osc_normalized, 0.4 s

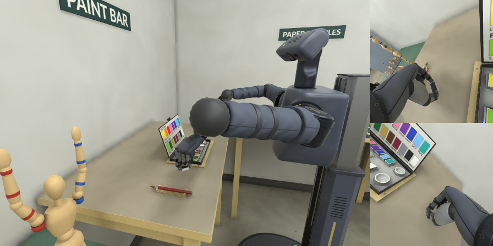R 495 -313 66, 5 1 -100, 97 25 5, 0, tips 14 37 123, 19 48 125, 6 44 68, -10 41 61, -21 40 55. L 466 214 49, 4 4 -100, -64 -77 -6, 14, tips 15 -26 124, 15 -67 125, 7 -44 65, -10 -41 59, -21 -41 53. Camera 226 866 433, 33 -90 -28, -94 -34 -1

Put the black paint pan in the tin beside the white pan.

[0.000, 0.000, 0.000, 0.000, 0.000, 0.000, 1.00, 0.000, 0.000, 0.000, 0.000, 0.000, 0.000, 0.000, 0.000, 0.000, 0.000, 0.000, 0.000, 0.000, 0.000, 0.000, 0.025, -0.740, -0.003, 0.011, -0.001, -0.543, 1.00, 0.000, 0.000, 0.000, 0.000, 0.000, 0.000, 0.000, 0.000, 0.000, 0.000, 0.000, 0.000, 0.000, 0.000, 0.000]
